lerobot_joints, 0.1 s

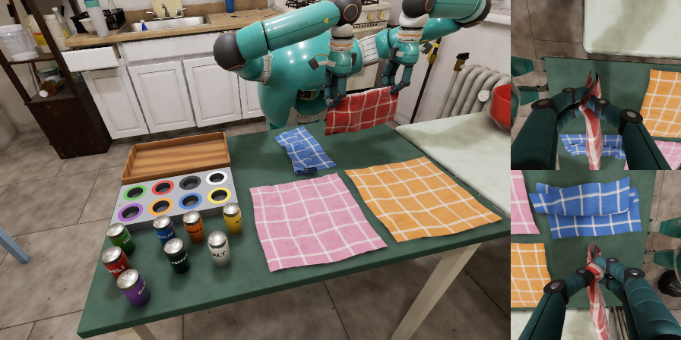R joints 145 59 -70 105 117 -103 -98, 452 -70 145, 0 0 -100, -100 -1 0, 0, tips 0 -5 146, 12 5 148, -12 3 145. L joints 154 71 -83 111 -59 97 75, 448 129 146, 0 0 -100, 100 1 0, 0, tips 0 -6 141, 12 -17 145, -12 -17 144. Torso joints 224. Base. Camera 1133 -426 480, -78 12 -61, 20 98 -6
{"right_j1.pos": 145.1, "right_j2.pos": 58.6, "right_j3.pos": -70.4, "right_j4.pos": 104.8, "right_j5.pos": 116.7, "right_j6.pos": -102.8, "right_j7.pos": -97.6, "right_grip.pos": 0, "right_thumb_x.pos": 0.0, "right_thumb_y.pos": -5.1, "right_thumb_z.pos": 145.6, "right_index_x.pos": 11.5, "right_index_y.pos": 4.7, "right_index_z.pos": 147.6, "right_middle_x.pos": -11.5, "right_middle_y.pos": 2.6, "right_middle_z.pos": 145.5, "left_j1.pos": 153.6, "left_j2.pos": 70.8, "left_j3.pos": -82.8, "left_j4.pos": 110.8, "left_j5.pos": -58.9, "left_j6.pos": 97.1, "left_j7.pos": 75.3, "left_grip.pos": 0, "left_thumb_x.pos": 0.0, "left_thumb_y.pos": -6.1, "left_thumb_z.pos": 140.6, "left_index_x.pos": 11.5, "left_index_y.pos": -16.8, "left_index_z.pos": 145.3, "left_middle_x.pos": -11.5, "left_middle_y.pos": -16.7, "left_middle_z.pos": 144.5, "t1.pos": 223.8, "forward.pos": 0.0, "left.pos": 0.0, "turn_left.pos": 0.0}

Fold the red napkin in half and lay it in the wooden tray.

{"right_j1.pos": 145.1, "right_j2.pos": 59.0, "right_j3.pos": -70.3, "right_j4.pos": 105.1, "right_j5.pos": 116.8, "right_j6.pos": -102.9, "right_j7.pos": -97.6, "right_grip.pos": 0, "right_thumb_x.pos": 0.0, "right_thumb_y.pos": 26.0, "right_thumb_z.pos": 124.0, "right_index_x.pos": 11.5, "right_index_y.pos": -21.4, "right_index_z.pos": 132.3, "right_middle_x.pos": -11.5, "right_middle_y.pos": -19.1, "right_middle_z.pos": 132.8, "left_j1.pos": 153.7, "left_j2.pos": 70.6, "left_j3.pos": -82.8, "left_j4.pos": 110.9, "left_j5.pos": -58.8, "left_j6.pos": 97.1, "left_j7.pos": 75.6, "left_grip.pos": 0, "left_thumb_x.pos": 0.0, "left_thumb_y.pos": -24.8, "left_thumb_z.pos": 127.0, "left_index_x.pos": 11.5, "left_index_y.pos": 2.9, "left_index_z.pos": 136.6, "left_middle_x.pos": -11.5, "left_middle_y.pos": 0.4, "left_middle_z.pos": 137.4, "t1.pos": 223.8, "forward.pos": -0.1, "left.pos": 0.2, "turn_left.pos": 0.0}
